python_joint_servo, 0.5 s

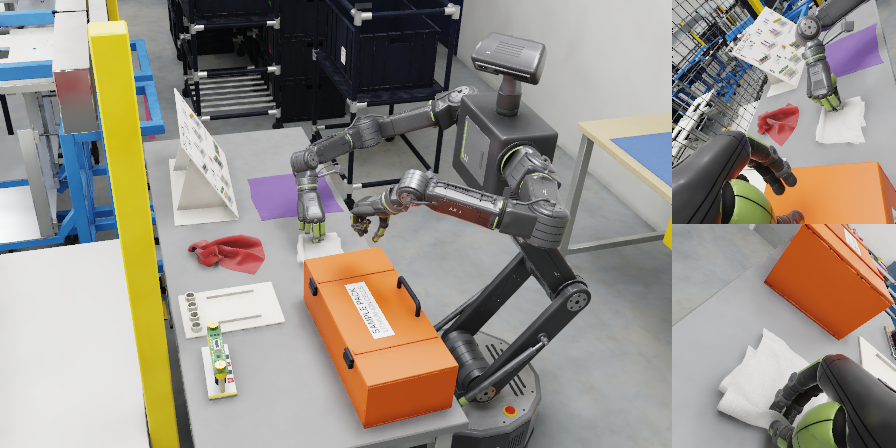R joints 64 24 -64 70 92 -71 -54, 539 -53 24, 1 0 -100, 1 100 0, 0, tips 16 42 123, 24 58 125, 6 56 124, -10 43 56, -22 42 51. L joints 117 68 -106 100 119 -59 -27, 482 263 239, 5 -7 -100, -58 81 -9, 21, tips 15 -29 125, 23 -65 126, 6 -65 125, -10 -40 66, -22 -39 59. Torso joints 418. Base. Camera 965 1687 1257, -22 -80 -55, -97 25 3
right.servo_j([1.120, 0.415, -1.116, 1.217, 1.600, -1.244, -0.945])
right.gripper.move(0.000)
right.move_thumb(0.016, 0.042, 0.123)
right.move_index(0.024, 0.058, 0.125)
right.move_middle(0.006, 0.056, 0.124)
right.move_ring(-0.010, 0.043, 0.056)
right.move_little(-0.022, 0.042, 0.051)
left.servo_j([2.047, 1.184, -1.852, 1.753, 2.079, -1.026, -0.466])
left.gripper.move(0.021)
left.move_thumb(0.015, -0.029, 0.125)
left.move_index(0.023, -0.065, 0.126)
left.move_middle(0.006, -0.065, 0.125)
left.move_ring(-0.010, -0.040, 0.066)
left.move_little(-0.022, -0.039, 0.059)
torso.move(0.418)
base.move(0.000, 0.000, 0.000)

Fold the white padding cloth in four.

right.servo_j([1.152, 0.417, -1.115, 1.239, 1.610, -1.265, -0.910])
right.move_thumb(0.018, 0.057, 0.117)
right.move_index(0.022, 0.050, 0.122)
right.move_middle(0.006, 0.048, 0.120)
right.move_ring(-0.011, 0.042, 0.056)
right.move_little(-0.021, 0.042, 0.051)
left.move_thumb(0.015, -0.028, 0.125)
left.move_little(-0.021, -0.039, 0.060)
